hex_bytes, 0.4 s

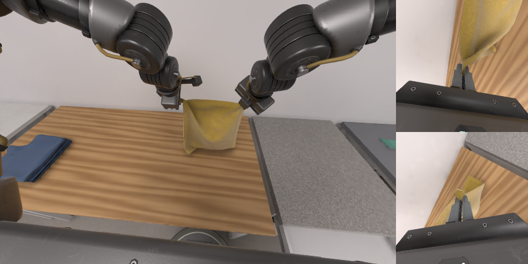R 178 306 412, 6 81 58, 63 42 -65, 4. L -78 306 439, 6 81 58, -9 58 -81, 3. Base. Head 5 48. Camera 828, 0 74 67, 100 0 0

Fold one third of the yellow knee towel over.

5A5A6B87C6F46E4806FBA808B5D87D67C8007FFFFF800800800800800
